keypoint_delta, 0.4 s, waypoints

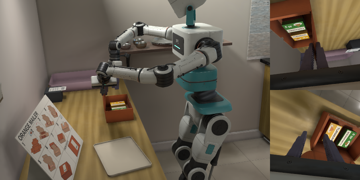R -157 633 1815, -5 99 -16, 40 -12 -91, 50. L -201 586 1589, -11 71 70, -99 -1 -15, 8. Base. Camera 1554, -2 34 94, 100 5 0

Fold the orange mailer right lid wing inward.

R496490544482496451514484473 L516502501489498499479502497 B500500500
